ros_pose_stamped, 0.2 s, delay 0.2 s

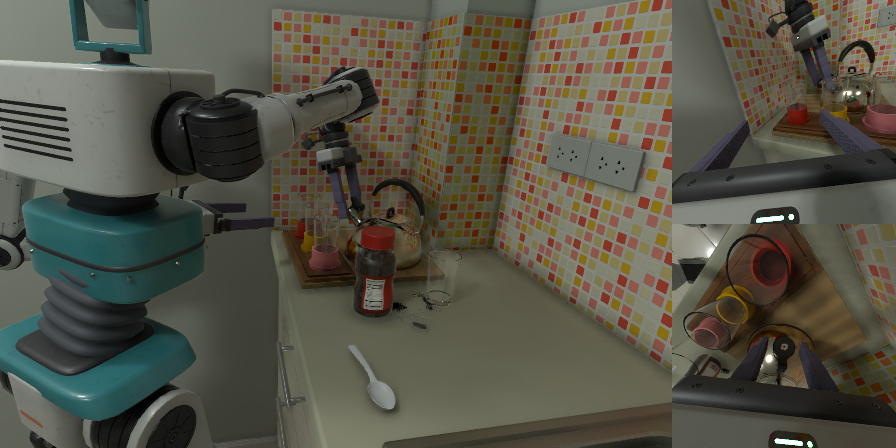R 581 -173 110, -4 -31 -95, 99 -11 0, 57. L 436 26 99, 92 -36 -13, -37 -93 -1, 128. Base. Camera -403 -654 437, 84 45 -32, 48 -87 5
right_pose: {position: {x: 0.5806, y: -0.1726, z: 0.1096}, orientation: {x: 0.735, y: 0.659, z: -0.120, w: 0.106}}
right_gripper: {position: 0.0568}
left_pose: {position: {x: 0.4359, y: 0.0263, z: 0.0986}, orientation: {x: 0.737, y: -0.141, z: 0.650, w: 0.121}}
left_gripper: {position: 0.1280}
base: {forward: 0.0000, left: 0.0000, turn_left: 0.000}

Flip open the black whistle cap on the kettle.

right_pose: {position: {x: 0.5806, y: -0.1721, z: 0.1087}, orientation: {x: 0.735, y: 0.659, z: -0.120, w: 0.106}}
right_gripper: {position: 0.0168}
left_pose: {position: {x: 0.4360, y: 0.0263, z: 0.0988}, orientation: {x: 0.737, y: -0.141, z: 0.650, w: 0.121}}
base: {forward: -0.0002, left: -0.0001, turn_left: 0.000}
